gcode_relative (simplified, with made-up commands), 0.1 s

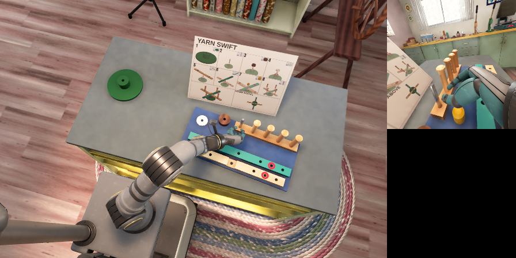R 488 -298 100, 81 -13 -57, -16 -99 0, 6, tips 13 26 104, 14 52 104, 5 37 62. Base. Camera 44 -230 1184, 34 10 -94, 27 -96 0

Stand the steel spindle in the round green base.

G91 G1 X0.0 Y0.0 Z0.0 A0.0 B0.0 C0.0 S11.5
